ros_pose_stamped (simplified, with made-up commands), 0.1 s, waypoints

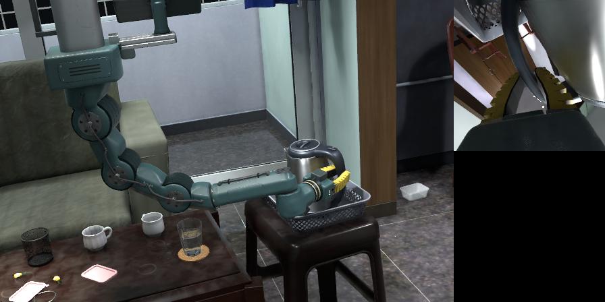R 654 -13 706, 83 56 0, -55 81 19, 22. Base. Camera 89 -1492 1396, 15 92 -35, 97 -20 -10
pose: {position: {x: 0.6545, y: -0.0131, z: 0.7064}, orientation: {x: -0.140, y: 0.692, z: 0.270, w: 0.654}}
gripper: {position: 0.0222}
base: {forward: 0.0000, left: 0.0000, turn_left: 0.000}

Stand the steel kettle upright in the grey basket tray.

pose: {position: {x: 0.6558, y: -0.0129, z: 0.7034}, orientation: {x: -0.131, y: 0.694, z: 0.279, w: 0.651}}
gripper: {position: 0.0067}
base: {forward: 0.0000, left: -0.0005, turn_left: 0.000}
